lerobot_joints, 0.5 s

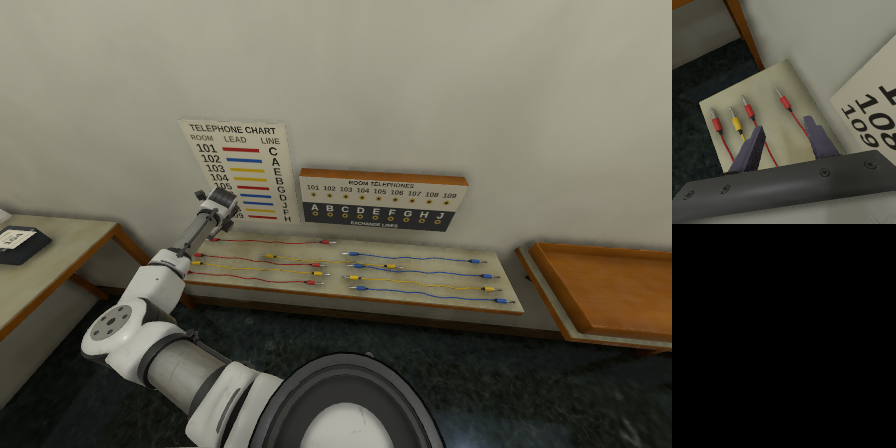R joints -79 80 91 79 -48 -75 -80, 748 491 99, 21 52 -83, 96 -28 7, 54. Torso joints 654. Base. Camera 251 8 687, 70 7 -71, 10 -99 0
{"j1.pos": -79.2, "j2.pos": 79.6, "j3.pos": 91.1, "j4.pos": 78.9, "j5.pos": -47.7, "j6.pos": -75.0, "j7.pos": -79.9, "grip.pos": 49, "t1.pos": 654.2, "forward.pos": 0.0, "left.pos": 0.0, "turn_left.pos": 0.0}

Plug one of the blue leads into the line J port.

{"j1.pos": -69.8, "j2.pos": 78.0, "j3.pos": 89.4, "j4.pos": 59.0, "j5.pos": -50.0, "j6.pos": -76.3, "j7.pos": -78.2, "grip.pos": 49, "t1.pos": 654.3, "forward.pos": 0.0, "left.pos": 0.3, "turn_left.pos": 0.0}
